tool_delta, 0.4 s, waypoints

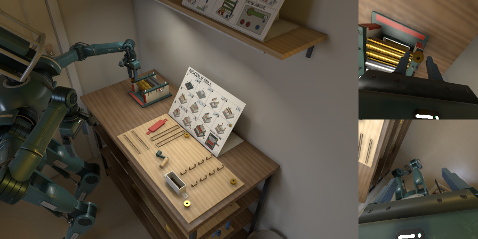R -368 740 726, -1 100 0, -13 0 -99, 110. L -285 932 1472, 0 100 0, -72 0 69, 41. Base. Camera 1854, 0 65 76, 100 0 0

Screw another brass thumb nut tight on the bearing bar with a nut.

L503462474500500471500 B500500500
